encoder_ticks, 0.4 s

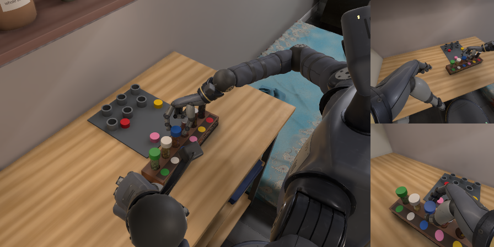R joints 56 54 -71 118 50 -45 71, 506 -86 123, -6 54 -84, 99 14 2, 36, tips 14 19 125, 24 71 126, 7 70 126, -10 40 61, -22 40 55. L joints 2 73 44 132 110 -92 50, 334 285 363, -12 -50 -86, -99 10 8, 96, tips 15 12 123, 21 -106 124, 4 -106 125, -13 -107 122, -28 -104 102. Torso joints 689. Base. Camera 144 569 907, 32 -63 -71, -87 -50 5
2684,2659,1243,3391,2615,1532,2860,36,14,19,125,24,71,126,7,70,126,-10,40,61,-22,40,55,2073,2883,2544,3555,3295,1005,2616,96,15,12,123,21,-106,124,4,-106,125,-13,-107,122,-28,-104,102,689,0,0,2048

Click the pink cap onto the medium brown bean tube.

2718,2679,1253,3373,2697,1535,2802,48,15,15,125,24,78,126,7,79,126,-10,40,64,-22,40,57,2073,2883,2544,3554,3295,1005,2615,96,15,12,123,21,-106,124,4,-106,125,-13,-107,122,-28,-104,102,689,0,0,2048
